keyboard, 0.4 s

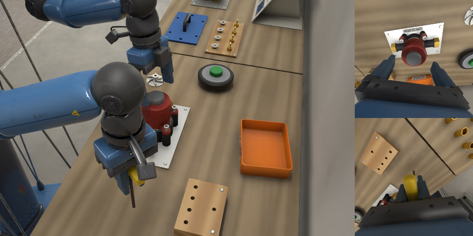R -78 552 400, 0 100 0, -79 0 -62, 22. L -44 557 677, 13 99 -9, 55 0 83, 94. Base. Camera 711, 1 70 72, 100 -2 0

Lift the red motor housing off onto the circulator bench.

R> x22 L> a1 f7 s1
